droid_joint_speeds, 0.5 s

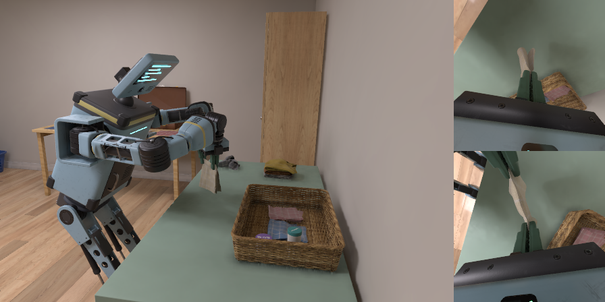R joints 111 20 -73 87 -86 96 -62, 517 -37 204, -7 21 -98, 77 63 8, 3. L joints 122 26 -86 115 86 -85 37, 449 36 202, 23 -15 -96, 78 62 9, 3. Torso joints 425. Base. Camera 821 -1345 622, -18 95 -25, 98 19 1

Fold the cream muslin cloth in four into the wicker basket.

[0.03, 0.16, 0.06, 0.28, -0.10, -0.12, 0.72, 0.99, 0.02, 0.03, 0.08, -0.17, 0.09, 0.00, -0.83, 0.99, 0.000, 0.000, 0.000, 0.000]
